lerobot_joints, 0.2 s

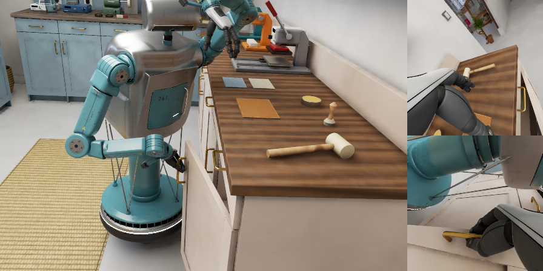R joints 8 31 -30 127 61 -71 -108, 326 -60 192, 41 40 -82, -70 72 1, 0, tips 16 44 123, 22 51 125, 6 47 123. L joints 154 3 -78 84 96 -103 82, 470 -50 718, 0 0 -100, -100 0 0, 96, tips 15 12 123, 21 -106 124, 4 -106 125. Torso joints 111. Camera 1200 -938 965, -59 68 -44, 73 68 6
{"right_j1.pos": 8.4, "right_j2.pos": 31.0, "right_j3.pos": -30.4, "right_j4.pos": 126.8, "right_j5.pos": 61.3, "right_j6.pos": -71.4, "right_j7.pos": -107.9, "right_grip.pos": 0, "right_thumb_x.pos": 16.0, "right_thumb_y.pos": 44.2, "right_thumb_z.pos": 122.7, "right_index_x.pos": 21.8, "right_index_y.pos": 51.0, "right_index_z.pos": 124.6, "right_middle_x.pos": 6.1, "right_middle_y.pos": 47.2, "right_middle_z.pos": 123.2, "left_j1.pos": 153.9, "left_j2.pos": 3.3, "left_j3.pos": -78.4, "left_j4.pos": 83.5, "left_j5.pos": 96.2, "left_j6.pos": -102.7, "left_j7.pos": 81.7, "left_grip.pos": 100, "left_thumb_x.pos": 15.2, "left_thumb_y.pos": 12.0, "left_thumb_z.pos": 123.1, "left_index_x.pos": 21.2, "left_index_y.pos": -105.7, "left_index_z.pos": 124.2, "left_middle_x.pos": 4.1, "left_middle_y.pos": -106.2, "left_middle_z.pos": 125.3, "t1.pos": 110.5}

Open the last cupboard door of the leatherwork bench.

{"right_j1.pos": 2.0, "right_j2.pos": 39.0, "right_j3.pos": -24.4, "right_j4.pos": 130.4, "right_j5.pos": 68.0, "right_j6.pos": -70.2, "right_j7.pos": -112.4, "right_grip.pos": 0, "right_thumb_x.pos": 19.8, "right_thumb_y.pos": 70.5, "right_thumb_z.pos": 108.3, "right_index_x.pos": 19.3, "right_index_y.pos": 31.6, "right_index_z.pos": 113.9, "right_middle_x.pos": 5.3, "right_middle_y.pos": 40.6, "right_middle_z.pos": 119.6, "left_j1.pos": 154.1, "left_j2.pos": 3.2, "left_j3.pos": -78.3, "left_j4.pos": 83.4, "left_j5.pos": 96.3, "left_j6.pos": -102.8, "left_j7.pos": 81.7, "left_grip.pos": 100, "left_thumb_x.pos": 15.2, "left_thumb_y.pos": 12.0, "left_thumb_z.pos": 123.1, "left_index_x.pos": 21.2, "left_index_y.pos": -105.7, "left_index_z.pos": 124.2, "left_middle_x.pos": 4.1, "left_middle_y.pos": -106.2, "left_middle_z.pos": 125.3, "t1.pos": 109.6}
